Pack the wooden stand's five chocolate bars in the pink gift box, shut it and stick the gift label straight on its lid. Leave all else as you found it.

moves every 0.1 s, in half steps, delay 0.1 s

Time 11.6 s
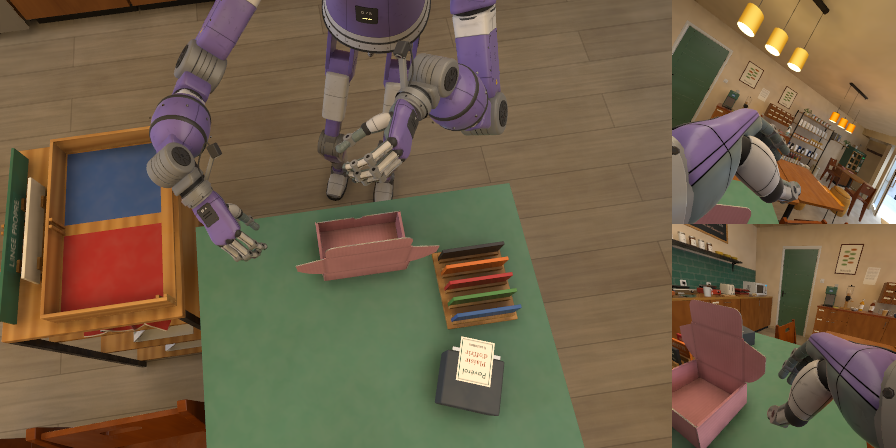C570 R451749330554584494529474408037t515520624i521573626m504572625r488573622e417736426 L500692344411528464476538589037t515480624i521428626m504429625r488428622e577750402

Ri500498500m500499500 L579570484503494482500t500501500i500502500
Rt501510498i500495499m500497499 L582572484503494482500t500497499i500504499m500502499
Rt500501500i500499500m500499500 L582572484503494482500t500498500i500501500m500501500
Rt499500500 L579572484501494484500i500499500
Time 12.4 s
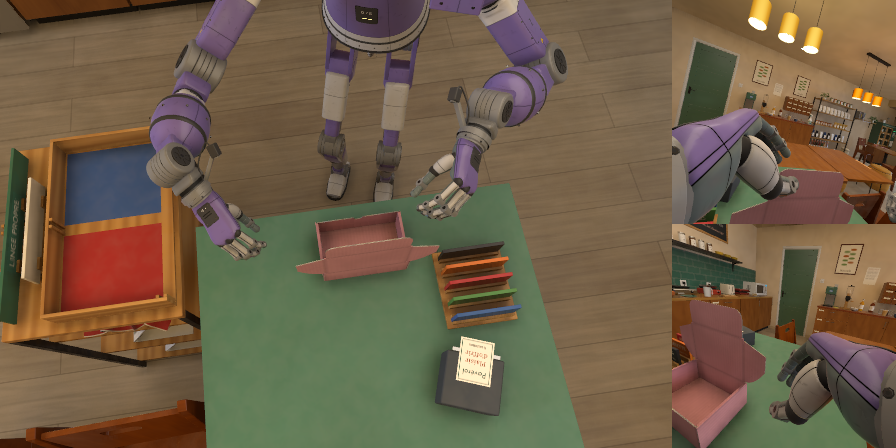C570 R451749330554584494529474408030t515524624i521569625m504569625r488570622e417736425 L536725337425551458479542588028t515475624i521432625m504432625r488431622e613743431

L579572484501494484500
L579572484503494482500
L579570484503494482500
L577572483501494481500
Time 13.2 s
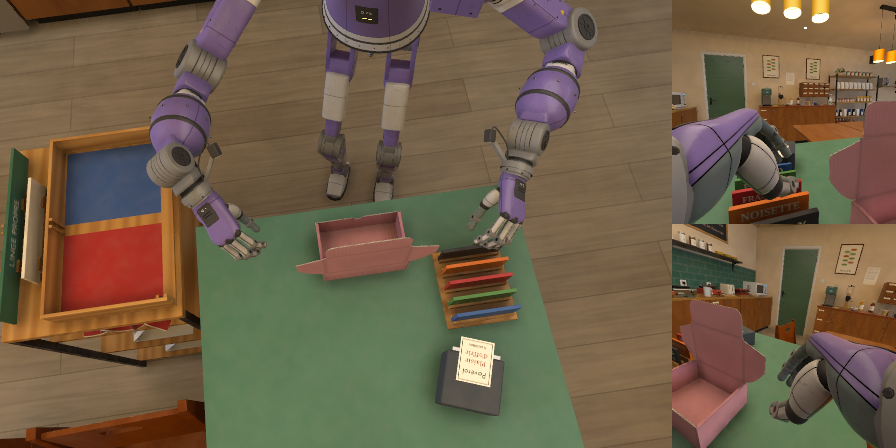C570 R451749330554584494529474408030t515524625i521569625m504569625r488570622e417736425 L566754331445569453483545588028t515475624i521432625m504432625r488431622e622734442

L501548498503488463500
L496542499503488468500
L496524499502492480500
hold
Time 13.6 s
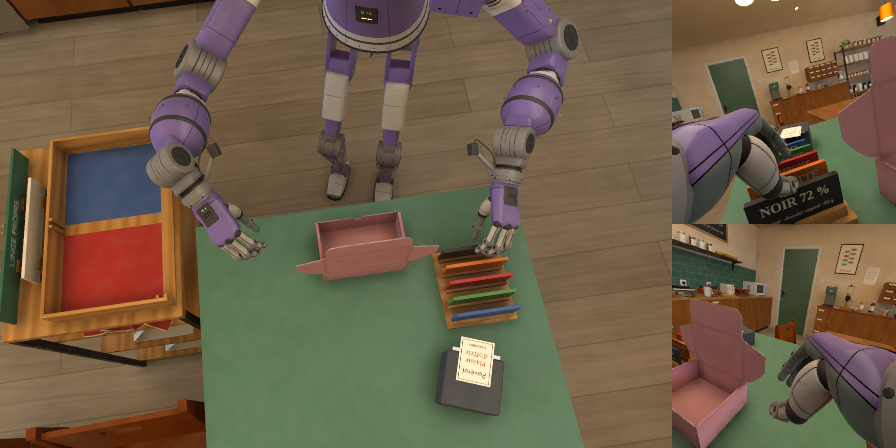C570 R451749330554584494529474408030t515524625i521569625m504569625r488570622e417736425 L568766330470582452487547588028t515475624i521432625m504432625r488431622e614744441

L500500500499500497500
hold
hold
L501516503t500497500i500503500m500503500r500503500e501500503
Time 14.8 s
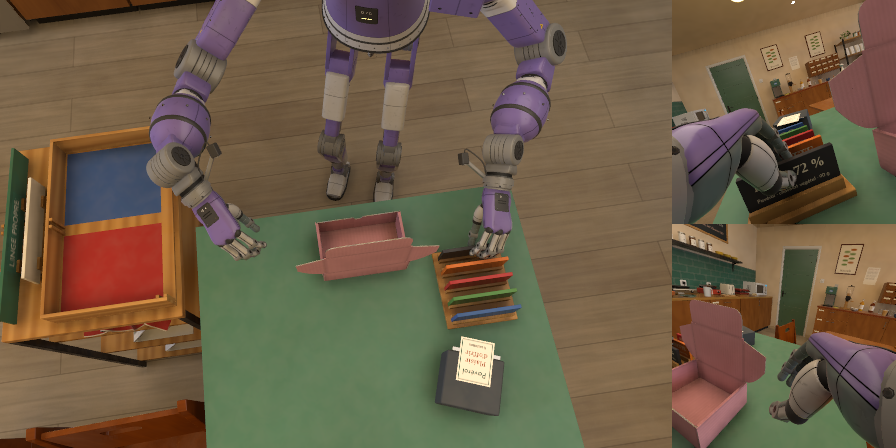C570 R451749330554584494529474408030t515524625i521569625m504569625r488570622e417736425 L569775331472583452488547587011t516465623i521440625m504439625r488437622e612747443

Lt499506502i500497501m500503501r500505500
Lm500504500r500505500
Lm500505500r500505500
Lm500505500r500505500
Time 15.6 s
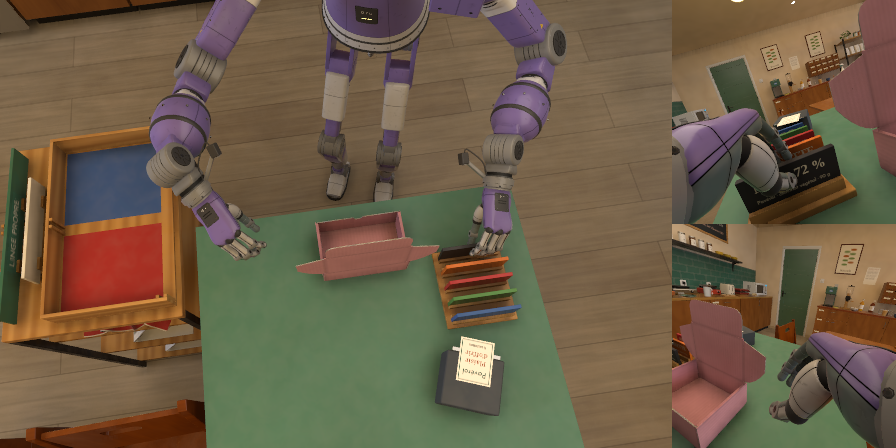C570 R451749330554584494529474408030t515524625i521569625m504569625r488570622e417736425 L569774331472583452488547587013t515470624i521437625m504447625r488447622e612747443

Lt502482494i500510497m500503497r500499500
L500494500t501485495m500506497r500501500
L500466500i499507498m501508497r500504499
L499436504502500501500i499506498m501508497r501505498
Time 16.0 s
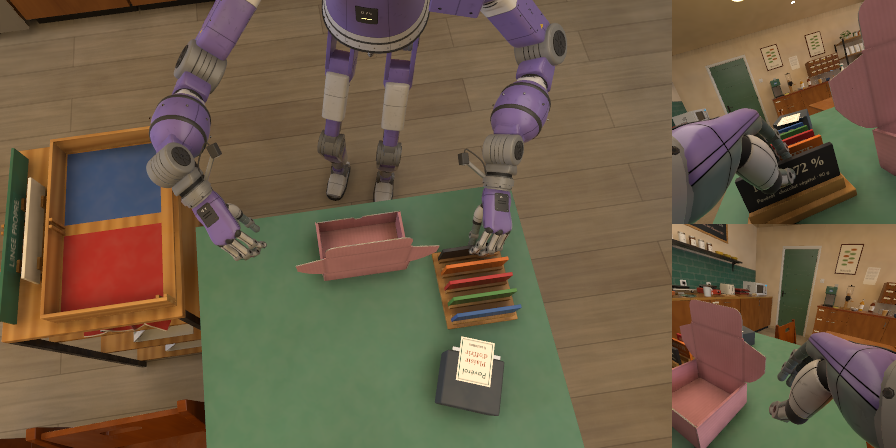C570 R451749330554584494529474408030t515524625i521569625m504569625r488570622e417736425 L569774331472583452488547587005t515464623i521443624m504446625r487446622e612747443

L496424524509500504500r501505498
L485428543518500505500t500486496i500506498r500502499
L451450546525502505500
L418470538529502508500e498490447
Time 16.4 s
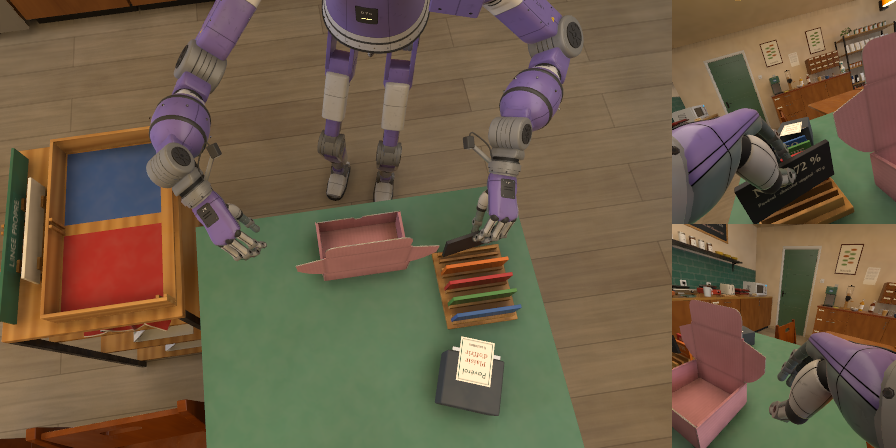C570 R451749330554584494529474408030t515524625i521569625m504569625r488570622e417736425 L568761336470585457487541590004t516464624i521444624m504448625r488451621e619739442

L399484523527502507500
L393490511524502504500
L387492505518504503500
L388494503516506501500
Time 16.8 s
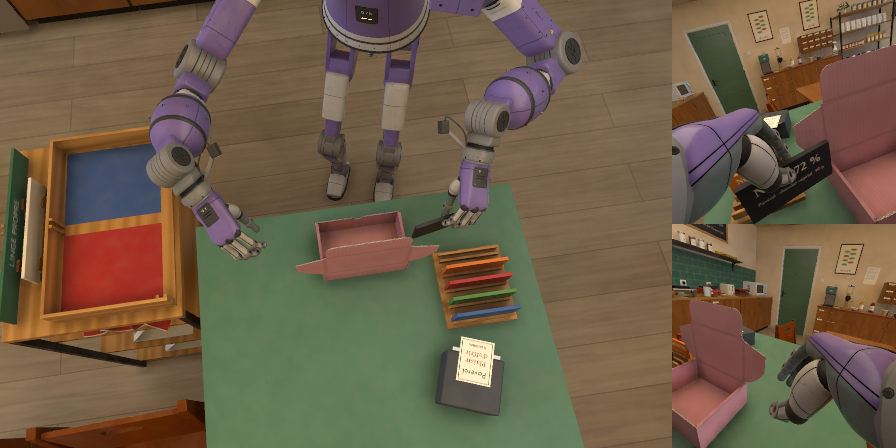C570 R451749330554584494529474408030t515524625i521569625m504569625r488570622e417736425 L548756342466590474486523596004t516464624i521444624m504448625r488451621e614741429

L391498500513508499500
L387498497511508498500
L390500497510508500500
L396498499510508500500
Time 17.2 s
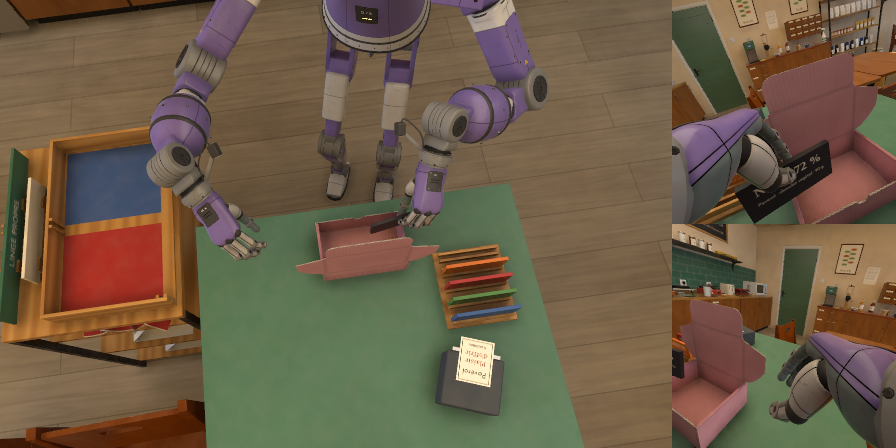C570 R451749330554584494529474408030t515524625i521569625m504569625r488570622e417736425 L525756342466593484491513599004t516464624i521444624m504448625r488451621e595749413

L413500498508508498500
L431498498506506499500
L464500499t499486495
hold
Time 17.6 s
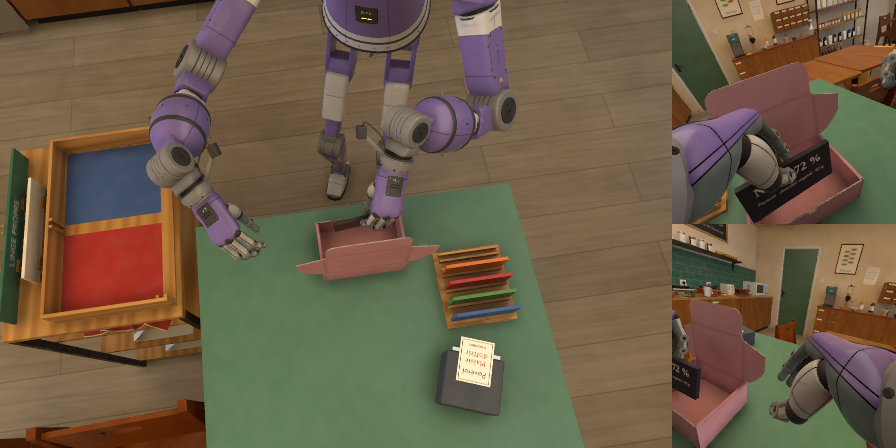C570 R450749330554584494529474408030t515524625i521569625m504569625r488570622e417736425 L506756342466594492496507600003t516464624i521444624m504448625r488451621e579751404

L500500500
hold
L500502500502500501500
L502520497504500501500e509498501
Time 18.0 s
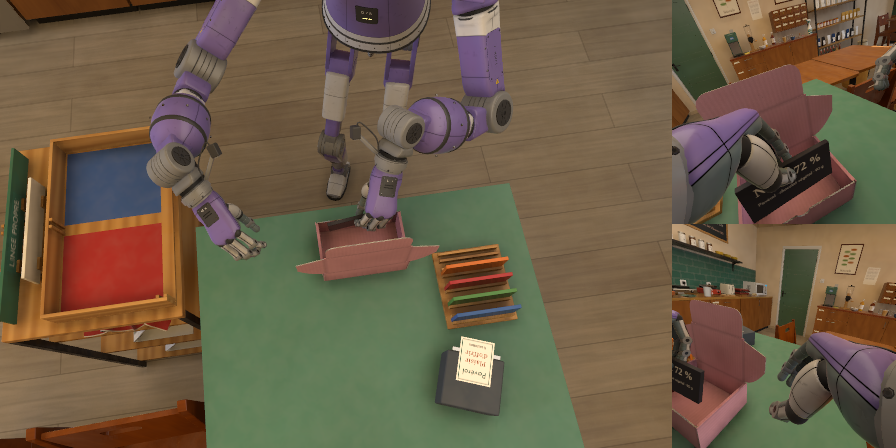C570 R451749330554584494529474408030t515524625i521569625m504569625r488570622e417736425 L505756342466594492496507600003t516464624i521444624m504448625r488451621e577751404

L505540493510500500500
L505552493513500499500
L503552495513500502500
L505550493512500501500
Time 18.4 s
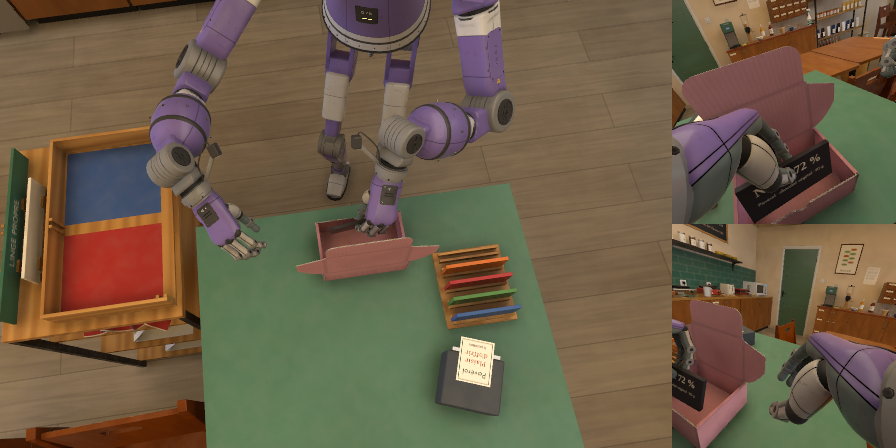C570 R451749330554584494529474408030t515524625i521569625m504569625r488570622e417736425 L505764342466594499496500600003t516464624i521444624m504448625r488451621e578752405

L505552493512500501500t498486495
L505548493512500501500
L503544495512500501500
L502524497
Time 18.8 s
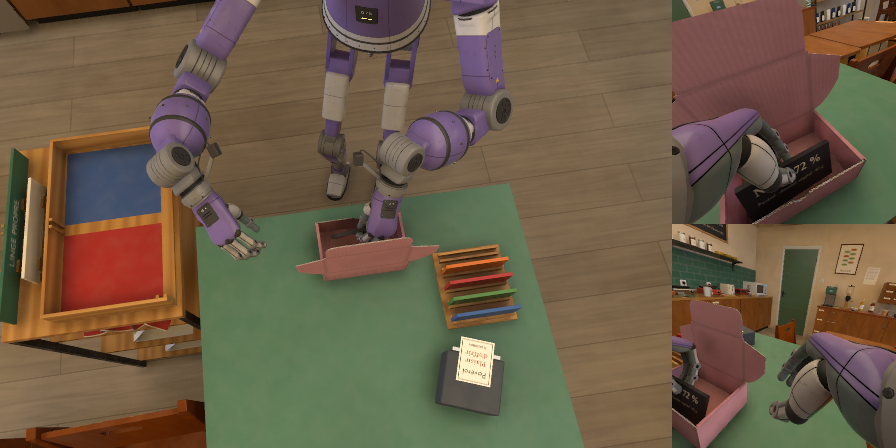C570 R451749330554584494529474408030t515524625i521569625m504569625r488570622e417736425 L506774341466594506496492600003t516464624i521444624m504448625r487451621e578753407

hold
hold
hold
L501502496t499493498i500503499m500503499
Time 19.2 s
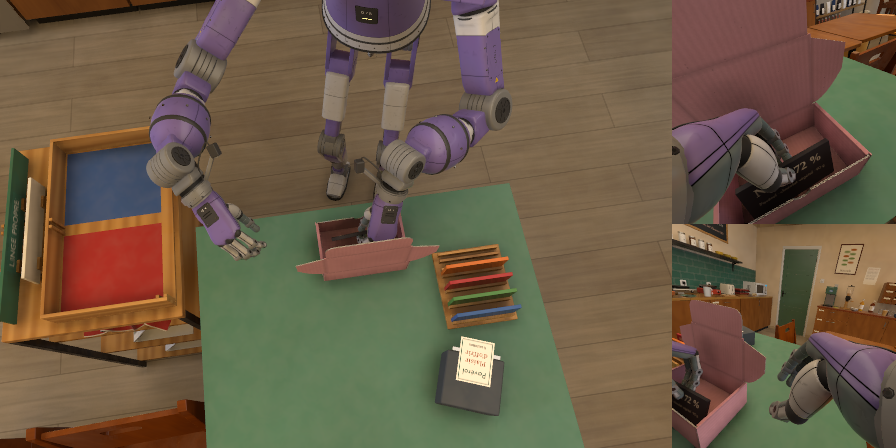C570 R451749330554584494529474408030t515524625i521569625m504569625r488570622e417736425 L506777340465593509496489599004t515464624i521444624m504448625r487450621e578753407

L501502491t499500500i500501500m500501500
L501502488t500501500i500499500m500499500r500499500
L501504488497498501500t500501500i500498500m500498500r500498500
L502508487496496499500t500501499i500497500m500497499r500497500
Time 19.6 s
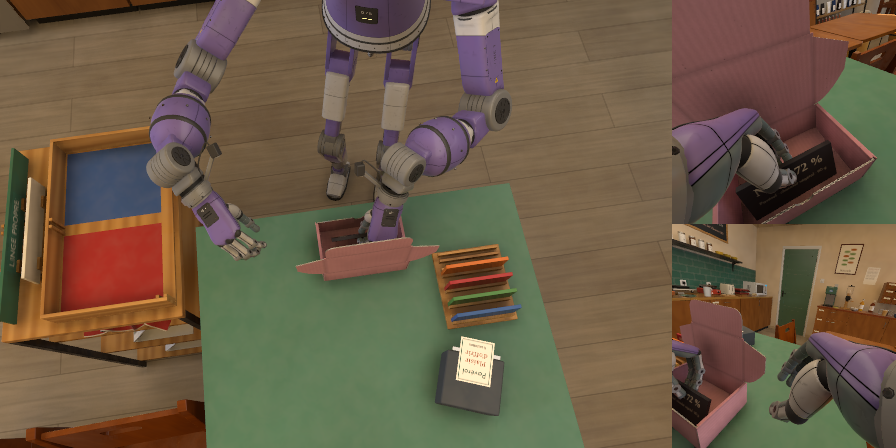C570 R451749330554584494529474408030t515524625i521569625m504569625r488570622e417736425 L507778339465593509496489599007t515466625i521443624m504447626r487449621e577753406

L502510487494496498500t500502499i500497500m500497499r500497500
L503512485493496500500t500509500i500491501m500488500r500489500
L502512487493494500500i500490501m500488501
L502508487486492500500t500505501i500491501r500491500
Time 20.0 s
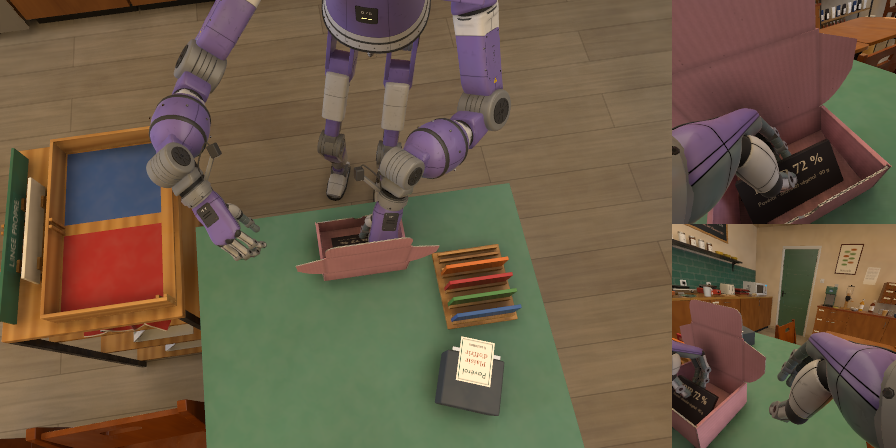C570 R451749330554584494529474408030t515524625i521569625m504569625r488570622e417736425 L507780335465594503493494600020t515471624i521436625m504438625r487441621e577754407

L501504491478492497500m500496500r500492501
L501502496471492497500i500498500
L499494497466492496500i500501500
L501468503473496496500i500502500
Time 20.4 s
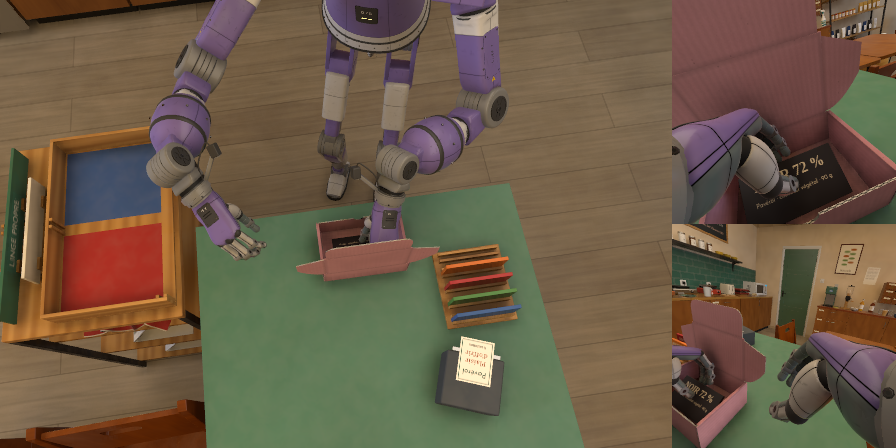C570 R451749330554584494529474408030t515524625i521569625m504569625r488570622e417736425 L508780333468593483487514598029t515474625i521429626m504432625r487432622e577757412

L504442508482498497500e512496501
L515428510487500498500e520490492
L527428514487500498500e529488496
L556448517490500500500e554486513
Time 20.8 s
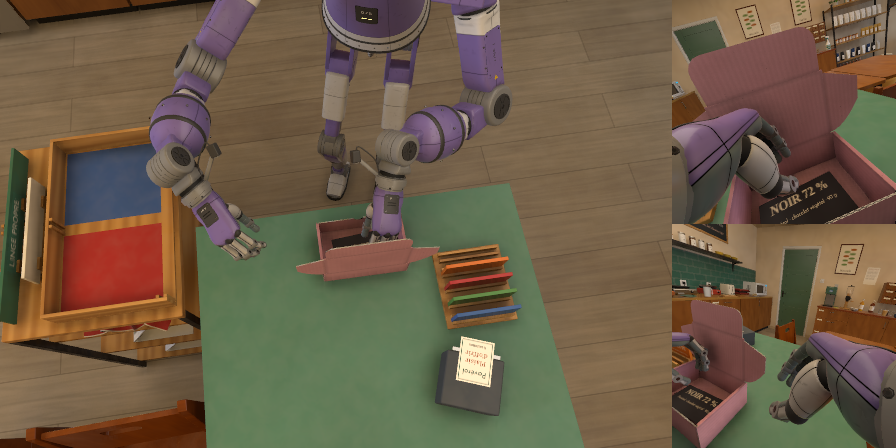C570 R451750330554584494529474408030t515524625i521569625m504569625r488570622e417736425 L510768334469591472487525596028t515474625i521431626m504432625r487431622e579756412

L582474518494500501500e580480531
L597494518e594474543
L604498518497500501500e600464549
L602500517498500503500
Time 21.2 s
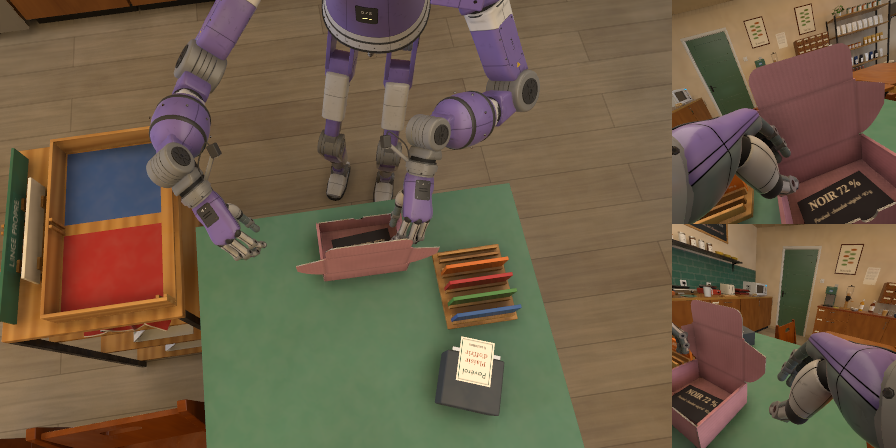C570 R451749330554584494529474408030t515524625i521569625m504569625r488570622e417736425 L527763338469590469486529595028t515474625i521431626m504432625r487431622e594752418

L605502517
L603500516497502501500
L604502508496502499500
L595504486491500499500
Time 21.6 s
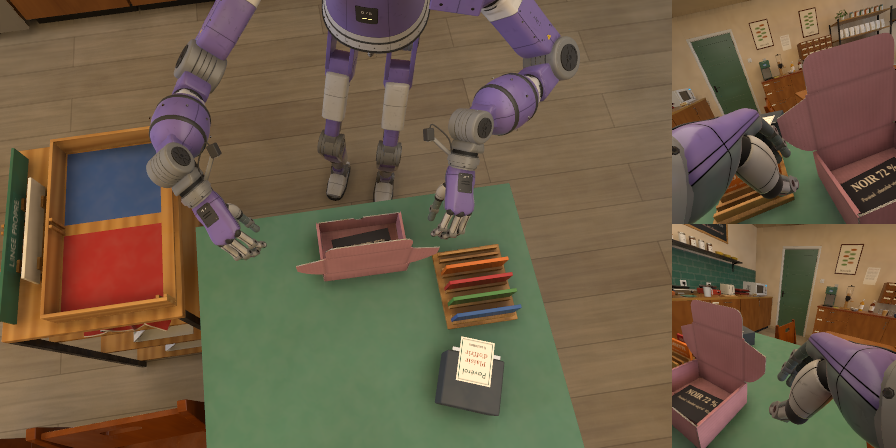C570 R451749330554584494529474408030t515524625i521569625m504569625r488570622e417736425 L548763341468589467487531594028t515474625i521431626m504432625r487431622e614741430

L584506459488498496500
L570510434483498493500e507490497
L553514423480498494500e490510483
L542518429482498495500
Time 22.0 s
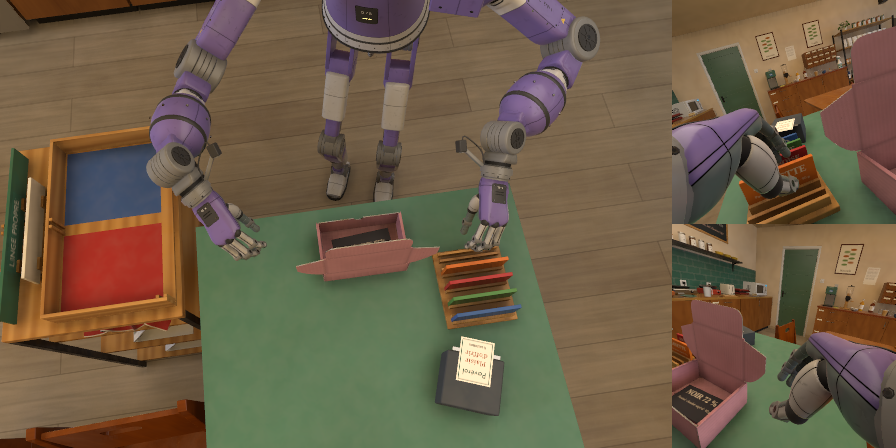C570 R451749330554584494529474408030t515524625i521569625m504569625r488570622e417736425 L565764331470586458487540591028t515474625i521431626m504432625r487431622e622733435

L529520447488498496500
L515514471
hold
hold
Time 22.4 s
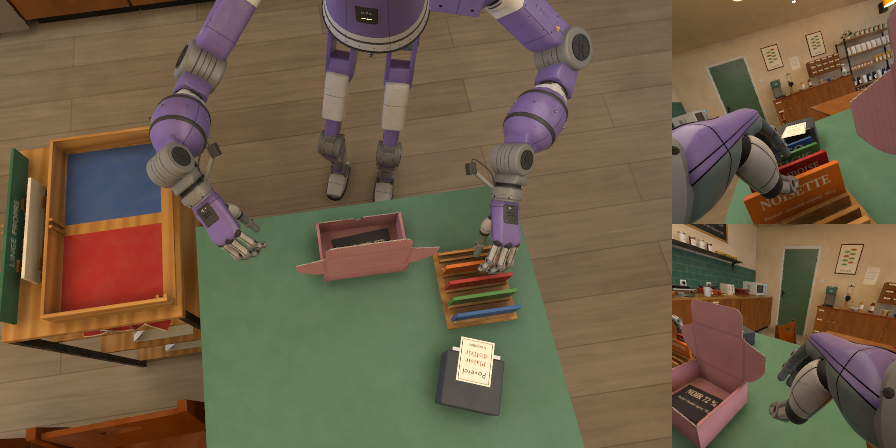C570 R451749330554584494529474408030t515524625i521569625m504569625r488570622e417736425 L570767321472583452488547588028t515474625i521431626m504432625r487431622e619736431

L500500500
L500502500t500496500i500504500m500503500r500503500
L500514500t500495500i500506500m500505500r500505500
L500528500t500498500i500503500m500502500
L500536500t500493498i500503499m500501499
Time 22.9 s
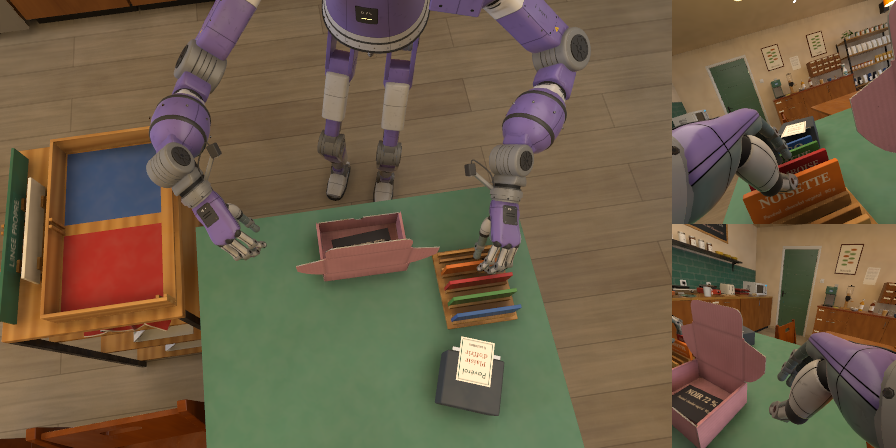C570 R451749330554584494529474408030t515524625i521569625m504569625r488570622e417736425 L570770321472583452487547588020t515471625i521436626m504436625r487436622e617738431

L500534500t500499500i500501500m500502500
L500522500
hold
hold
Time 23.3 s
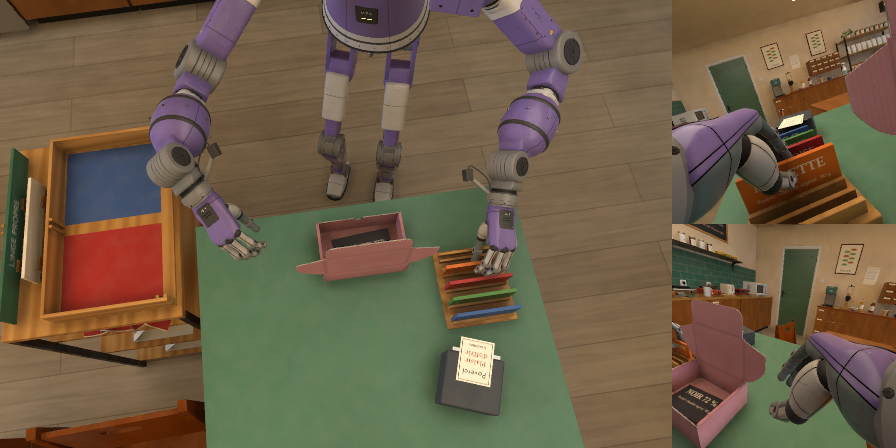C570 R451749330554584494529474408030t515524625i521569625m504569625r488570622e417736425 L570775321472583452487547588018t515470625i521437626m504437625r487436622e615741432

hold
Lt500494500i500506500m500505500r500506500
hold
Lt500494500i500507500m500505500r500506500
Lt500499499i500502499m500505500r500506500
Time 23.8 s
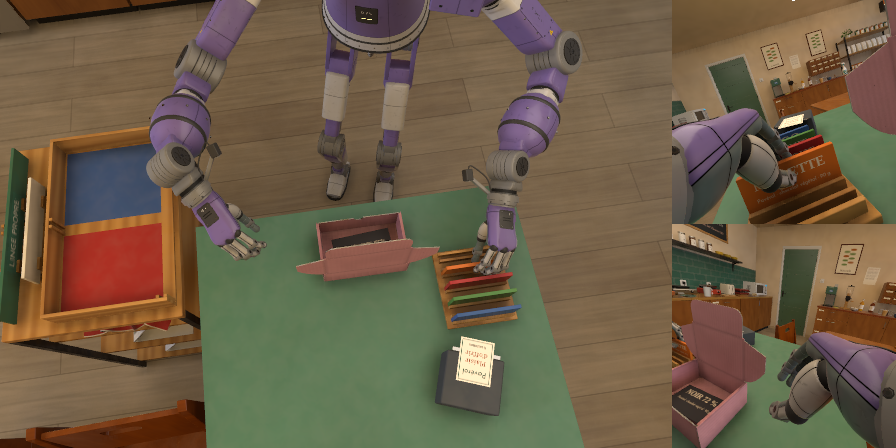C570 R451749330554584494529474408030t515524625i521569625m504569625r488570622e417736425 L570775321472583452487547588011t515466625i521441626m504441625r487441622e615741432

Lm500505500r500506500
Li500501499m500505500r500505500
Lt500494499i500503500m500500499r500503499
Lt501487497i500506499m500501499
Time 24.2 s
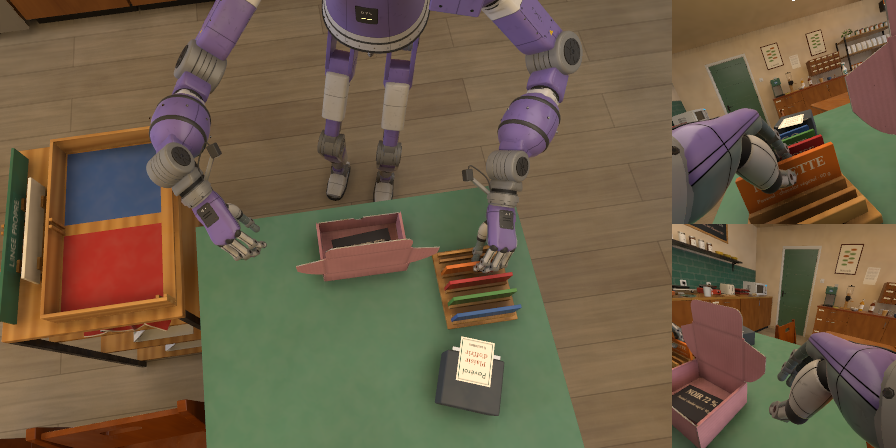C570 R451749330554584494529474408030t515524625i521569625m504569625r488570622e417736425 L570775321472583452487547588008t515467625i521442625m504446626r487447622e616741432

Lt501481494i499509497m500502498r501503499
Lt501481493i499510496m500504498
L500482500i499511496m500505498r501504498
L500452500t501482494
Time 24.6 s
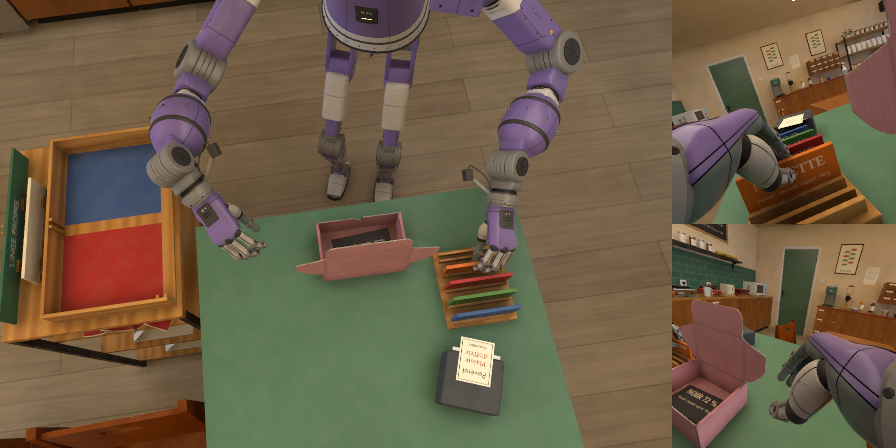C570 R451749330554584494529474408030t515524625i521569625m504569625r488570622e417736425 L570775321472583452487546588005t515464624i521444625m504445625r487447622e616741432

L498434513502500501500
L495434538506500502500
L486446563514500505500r500501500e544440518
L471460577518502505500e538442519
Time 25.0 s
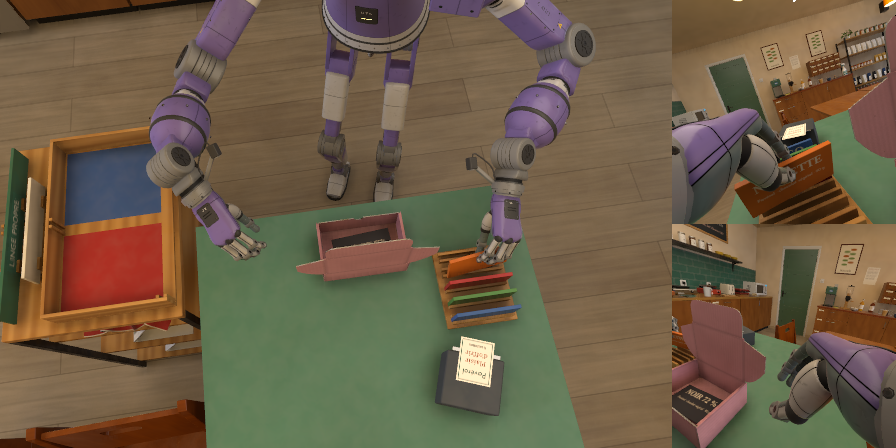C570 R451749330554584494529474408030t515524625i521569625m504569625r488570622e417736425 L570762327472584454487544589003t515464624i521445625m504447625r488449621e623730434

L447474573523502506500e520464502
L422484553524502507500e492500473
L405490529523502506500
L399492513521502505500
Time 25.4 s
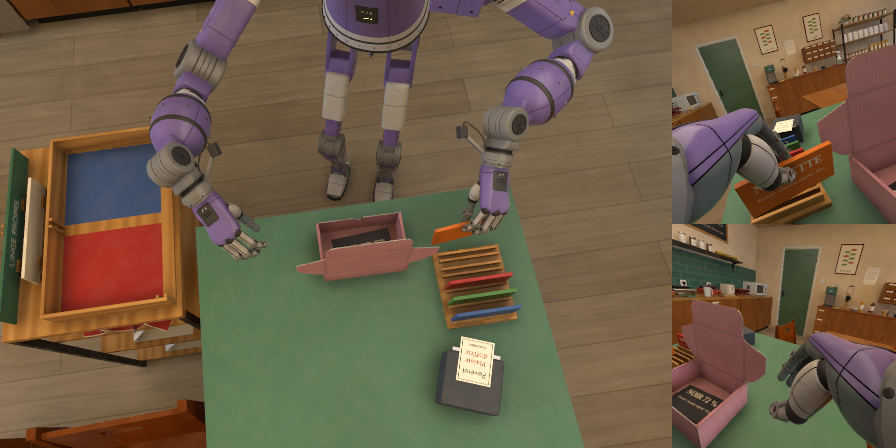C570 R451749330554584494529474408030t515524625i521569625m504569625r488570622e417736425 L557757340467589468486529595003t515464625i521445625m504447625r487449621e623729430

L393494506519502504500
L393494504516506501500
L393496499513508499500
L395498498511508498500
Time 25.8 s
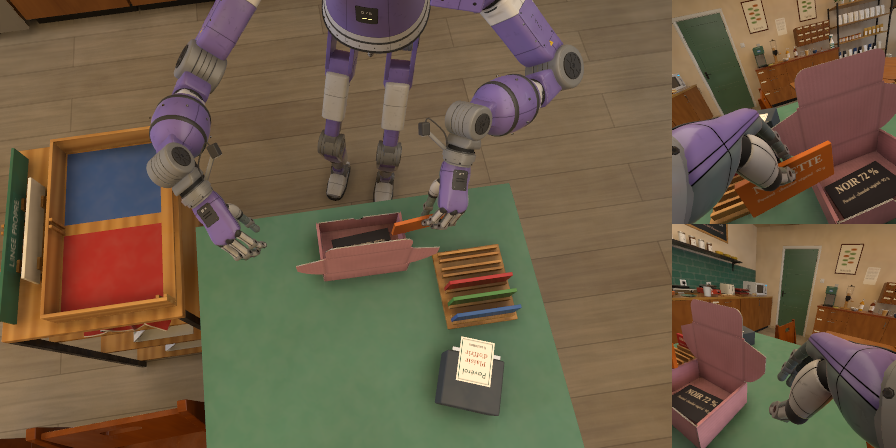C570 R451749330554584494529474408030t515524625i521569625m504569625r488570622e417736425 L535756342465592480488517598003t515464625i521445625m504447625r487449621e606742415

L396500496510508500500
L396500496508508498500e412518441
L406500498508508498500
L428498499506506499500
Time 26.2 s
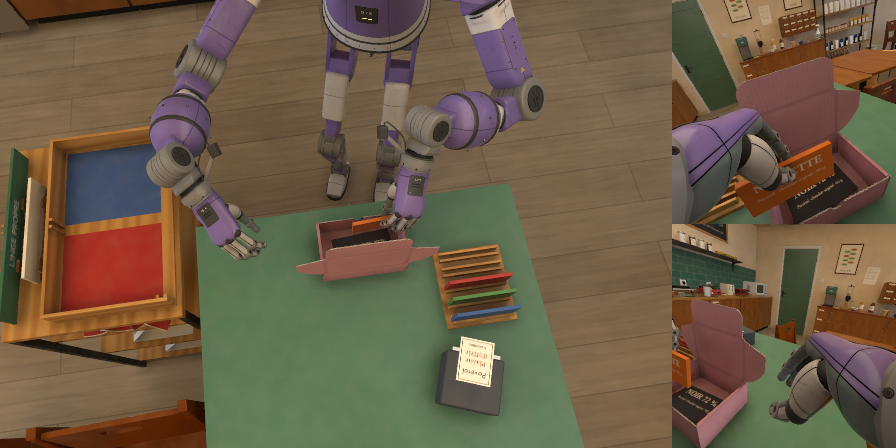C570 R451749330554584494529474408030t515524625i521569625m504569625r488570622e417736425 L516756341466593488493510599003t515464625i521445625m504447625r487449621e591746405

L452498499504504501500
L478498500
hold
L500500500500500500500
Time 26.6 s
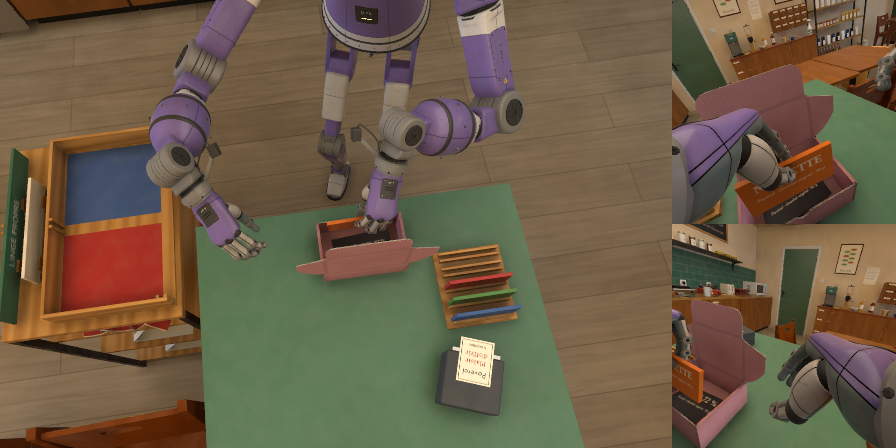C570 R450749330554584494529474408030t515524625i521569625m504569625r488570622e417736425 L505756341466594492496507600003t515464625i521445625m504447625r487449621e582747400

hold
L501514498503500499500
L501538496510500500500
L502556494516500501500
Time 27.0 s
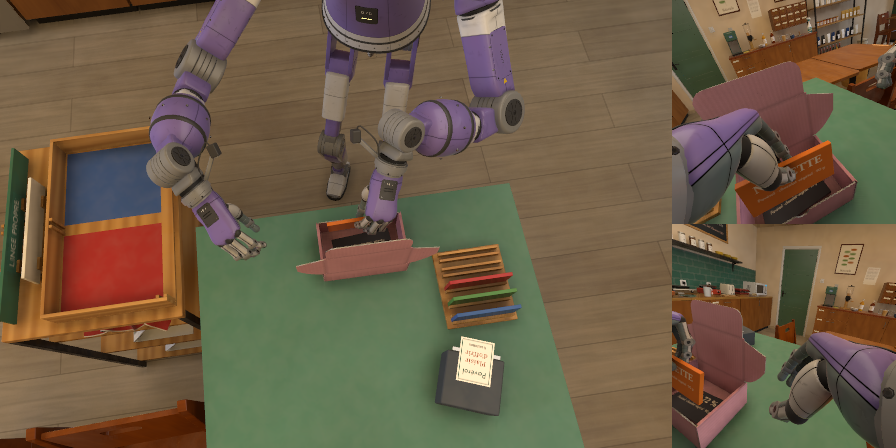C570 R451749330554584494529474408030t515524625i521569625m504569625r488570622e417736425 L505760341466594495496504600003t515464625i521445625m504447625r487449621e581747401

L501562491516502501500
L503560492514502500500
L502558494514500500500
L501544496512500501500
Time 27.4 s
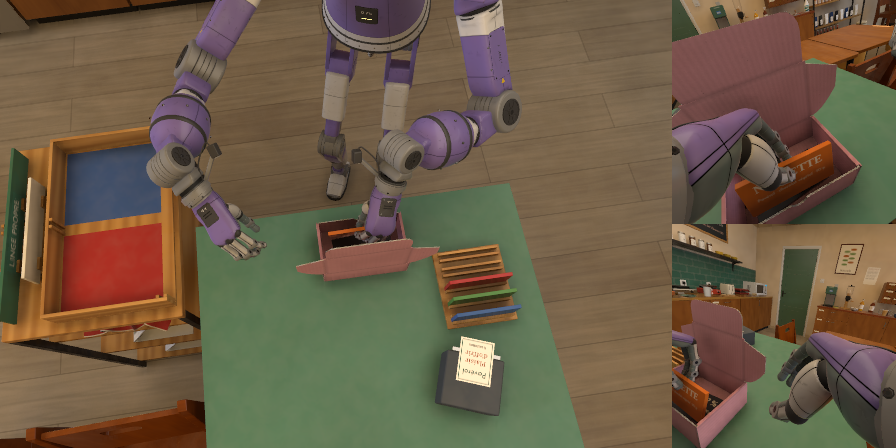C570 R451749330554584494529474408030t515524625i521569625m504569625r488570622e417736425 L505771340466594505497493600003t515464625i521445625m504447625r487449622e581749402

hold
L500504500
hold
hold
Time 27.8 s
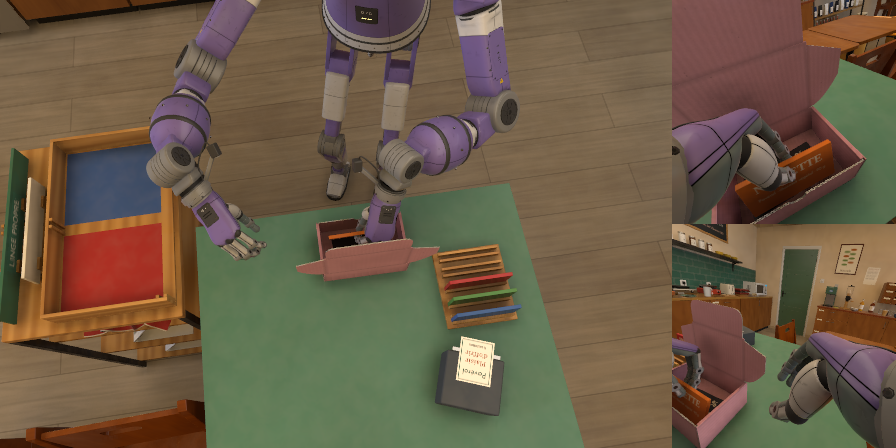C570 R451749330554584494529474408030t515524625i521569625m504569625r488570622e417736425 L505775340465593509497490599003t515464624i521445625m504447625r487449622e580750403

L501500496t500491497i500505498m500502499r500501500
L501502491t499500500i500501500m500501500r500501500
L501504488t500501500i500499500m500499500r500499500
L501504488498498499500t500501500i500498500m500498500r500498500
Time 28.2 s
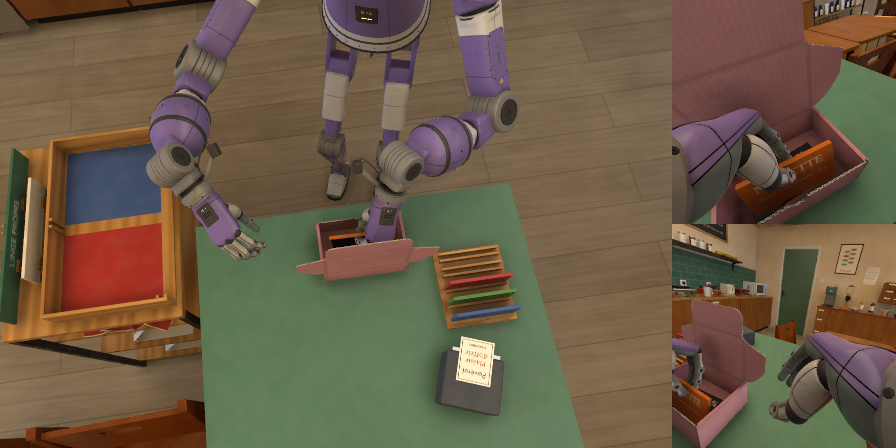C570 R451749330554584494529474408030t515524625i521569625m504569625r488570622e417736425 L505776339465593509497490599005t515465625i521444626m504446625r487448622e580750403

L502508487496496499500t500501500i500497500m500497500r500497500
L502510487494496501500t500502500i500497500m500497500r500497500
L503512485494496501500t500508500i500492500m500490500r500489500
L503512485491494499500t500510499i500488499m500488500r500485500
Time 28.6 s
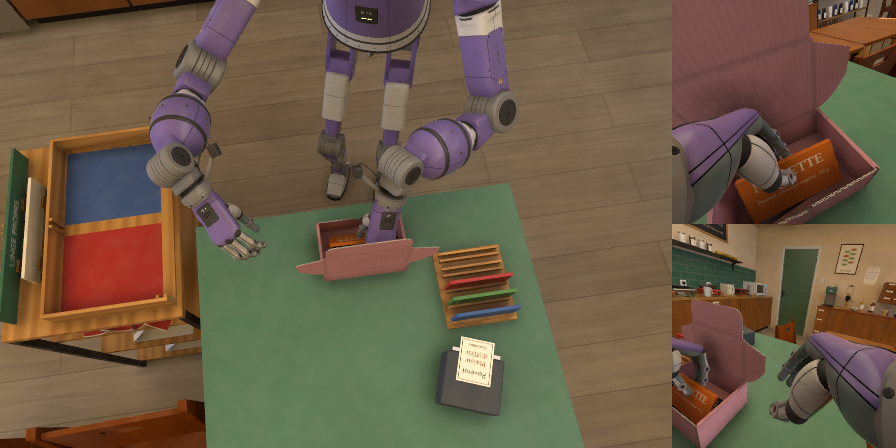C570 R451749330554584494529474408030t515524625i521569625m504569625r488570622e417736425 L506777336465594505495492600011t515467625i521440626m504443625r487445622e579750403

L502508487485494497500t500506500i500492500r500488500e503504507
L501504491478492497500t500502500i500497500e505508513
L502500494471492497500
L501494498468492497500
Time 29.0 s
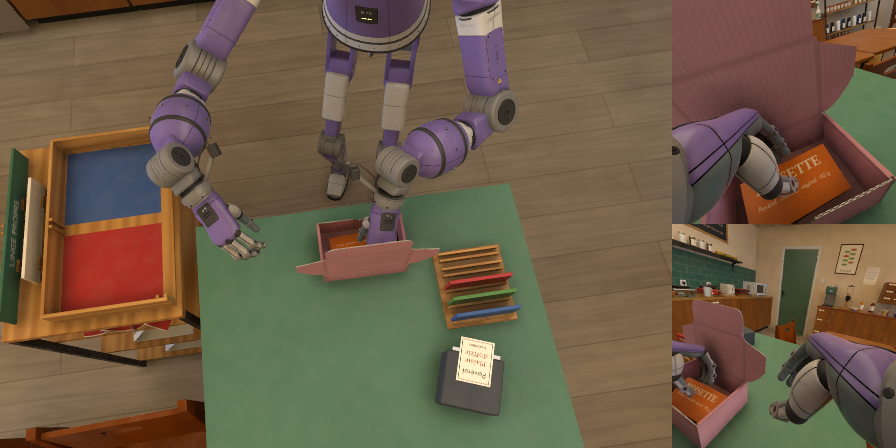C570 R451749330554584494529474408030t515524625i521569625m504569625r488570622e417736425 L506779333467594492490505599029t515475625i521431625m504432625r487431622e580751405

L501466503474494499500
L506440509481498499500
L524428514484500499500
L548434519487500498500e551482506
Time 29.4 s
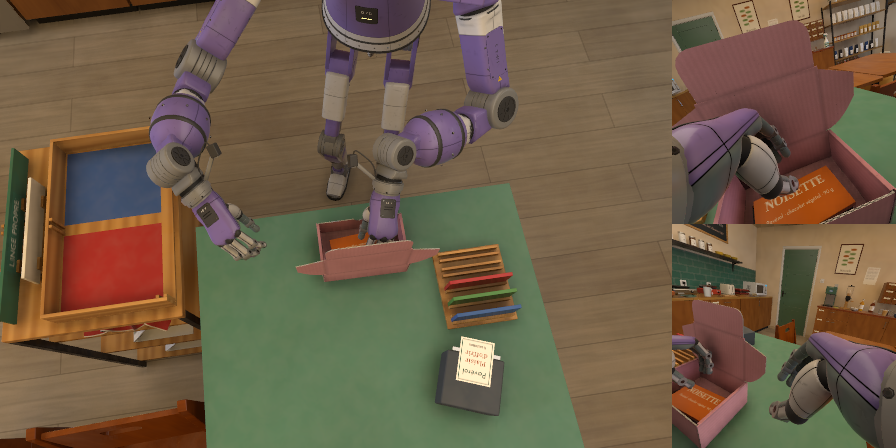C570 R450749330554584494529474408030t515524625i521569625m504569625r488570622e417736425 L507770333468591474487523597028t515475625i521431625m504432625r487431622e581753408

L578460517491500499500e579474523
L598486517494500501500e596468540
L608500516
L610502517499502502500
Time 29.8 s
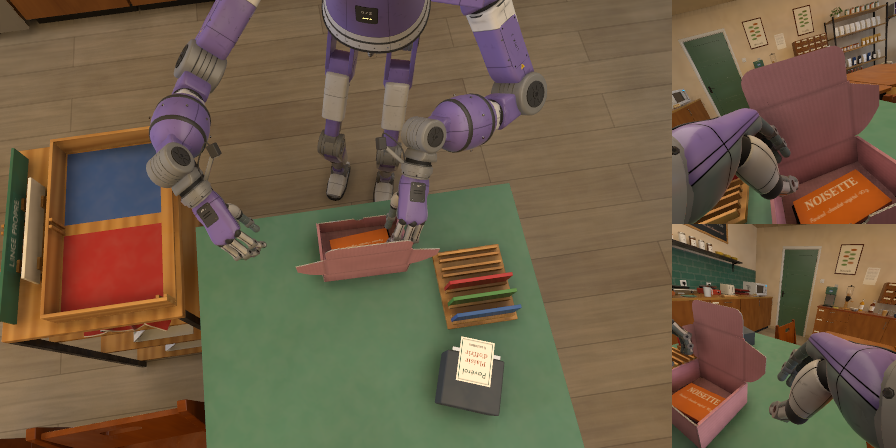C570 R451749330554584494529474408030t515524625i521569625m504569625r488570622e417736425 L524763337469589468487529595028t515475625i521431625m504432625r487431622e596748413

L611500519499502502500
L611500516499500502500
L609500505496500502500e582414550
L601502487493500500500e564418537
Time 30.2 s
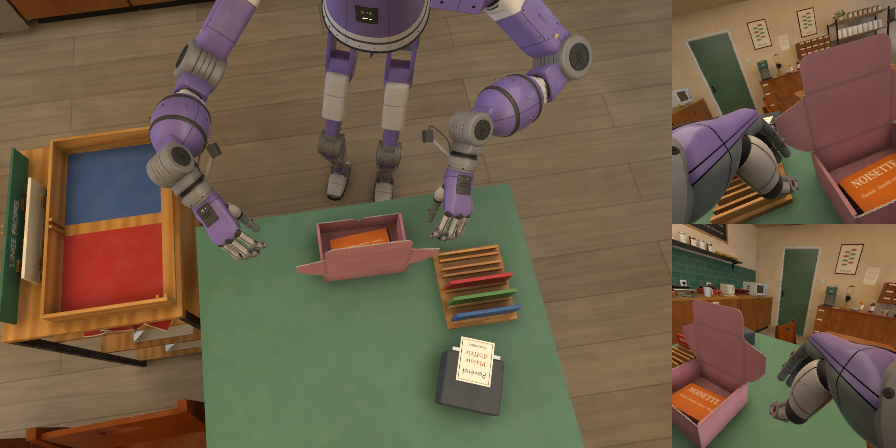C570 R451749330554584494529474408030t515524625i521569625m504569625r488570622e417736425 L547763340467589468487530595028t515475625i521431625m504432625r487431622e617735425

L585504454490498498500e531452512
L562506424486498495500
L550510406485498494500
L543512406485496494500
